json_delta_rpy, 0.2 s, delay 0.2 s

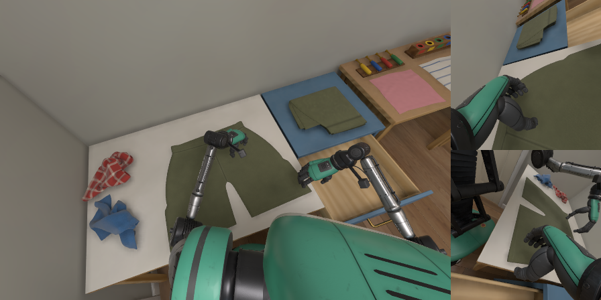R 398 -108 886, 0 -1 -100, -26 97 -1, 62, tips 15 9 124, 21 85 125, 4 85 125, -12 86 122, -28 88 109. L 519 203 908, 0 0 -100, -87 50 0, 62, tips 15 -8 124, 21 -85 125, 4 -86 125, -12 -86 122, -28 -88 109. Base. Camera 40 123 1714, 50 14 -86, 13 -99 -9

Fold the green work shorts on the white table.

{"right": {"position": {"x": 0.7, "y": 10.5, "z": -8.8}, "rotation": {"roll": 0.0, "pitch": 0.0, "yaw": 2.1}, "grip": 0.65}, "left": {"position": {"x": 37.1, "y": -3.7, "z": -14.0}, "rotation": {"roll": 0.0, "pitch": 0.0, "yaw": -0.8}}}
